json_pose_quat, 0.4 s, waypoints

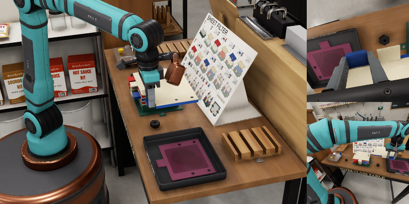R 356 -579 170, 0 -1 -100, 18 98 -1, 35. Camera -73 -1692 897, 31 79 -52, 92 -39 -4
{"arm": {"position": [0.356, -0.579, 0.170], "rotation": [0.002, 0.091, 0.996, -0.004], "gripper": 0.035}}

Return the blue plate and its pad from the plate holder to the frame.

{"arm": {"position": [0.383, -0.403, 0.172], "rotation": [0.011, 0.091, 0.996, -0.003], "gripper": 0.000}}
